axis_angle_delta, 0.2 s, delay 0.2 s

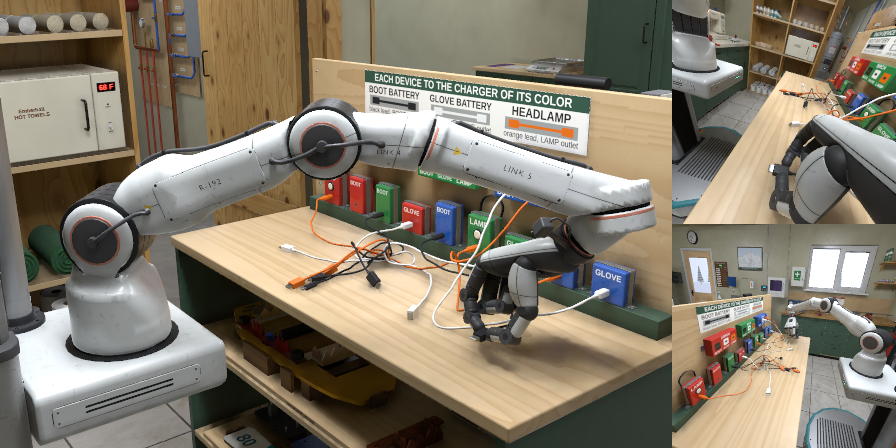R 511 -336 34, -34 8 -94, 12 99 4, 4, tips 26 48 154, 25 83 157, 9 64 88, -14 60 79, -31 60 71. Base. Camera -312 -1111 570, 55 78 -30, 81 -58 -2

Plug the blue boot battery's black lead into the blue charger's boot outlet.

position: 0.3 0.5 2.6; rotation: 0.20 -0.17 -0.96 17.5; gripper: 0.0; thumb: 0.1 1.3 -0.6; index: 0.3 -1.3 -0.8; middle: 0.0 0.0 0.1; ring: 0.0 0.1 0.0; little: 0.1 0.0 0.1
base: 0.0 0.0 0.0
